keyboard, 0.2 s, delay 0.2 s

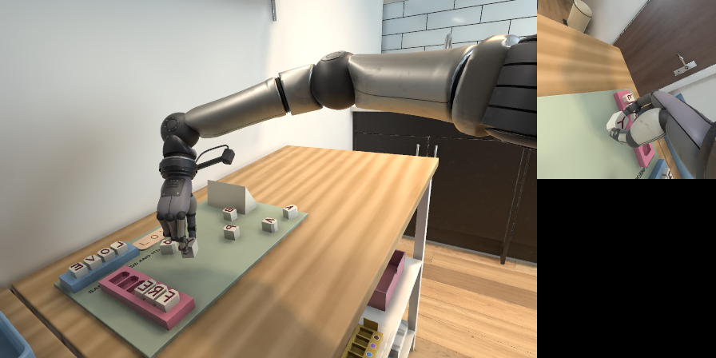R -168 282 460, 0 100 0, -9 0 -100, 15, tips 13 21 104, 13 58 105, 6 38 53, -8 36 48. Base. Camera 354, -3 36 93, 100 10 0

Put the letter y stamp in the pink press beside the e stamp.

> a21 f2 s14 e8 x15
